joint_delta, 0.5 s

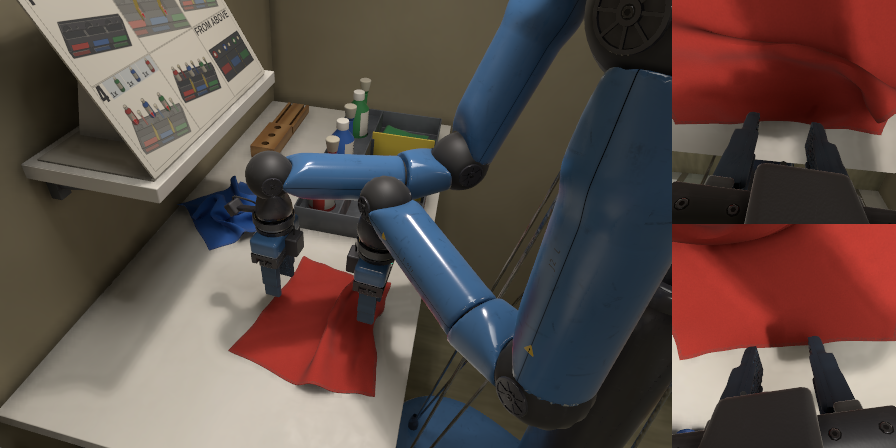R joints -27 11 87 1 -100 -147, 453 -25 67, -3 0 -100, 11 99 0, 45. L joints -49 -9 110 -1 -99 44, 282 -8 66, 3 0 -100, -7 -100 0, 45. Torso joints 767. Base. Camera 215 583 704, 17 -77 -62, -97 -24 3

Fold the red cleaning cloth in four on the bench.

R495492437491585546500 L512509420511559544504 B500500500
